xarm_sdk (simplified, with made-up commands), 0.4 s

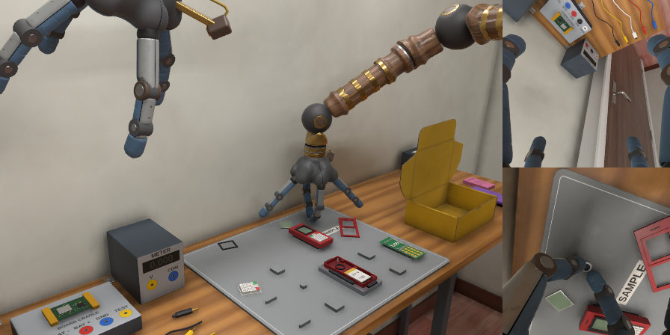R 730 -344 27, 0 0 -100, -71 71 0, 9, tips 0 -15 179, 146 0 157, 0 14 179, -146 0 157. L 705 408 502, 48 14 -87, -87 19 -45, 195, tips 0 110 179, 110 0 179, 0 -110 179, -110 0 179. Camera 229 787 606, 50 -80 -34, -85 -53 1
right.set_servo_cartesian([730.0, -343.5, 27.0, -179.9, -0.2, -135.0])
right.set_gripper_position(41)
right.move_thumb(0.0, -14.6, 178.8)
right.move_index(146.4, 0.0, 157.1)
right.move_middle(-0.2, 14.5, 178.6)
right.move_ring(-146.1, 0.0, 157.4)
left.set_servo_cartesian([704.7, 408.0, 502.1, -152.7, 12.2, -95.8])
left.set_gripper_position(850)
left.move_thumb(0.0, 109.8, 178.8)
left.move_index(109.7, 0.0, 178.8)
left.move_middle(0.0, -109.7, 178.8)
left.move_ring(-109.8, 0.0, 178.8)

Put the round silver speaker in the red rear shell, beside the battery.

right.set_servo_cartesian([729.7, -343.4, 26.8, -179.9, -0.3, -135.0])
right.set_gripper_position(3)
right.move_thumb(0.0, -9.6, 178.8)
right.move_index(146.3, 0.0, 157.2)
right.move_middle(-0.2, 9.5, 178.6)
left.set_servo_cartesian([704.7, 408.0, 502.1, -152.7, 12.1, -95.8])
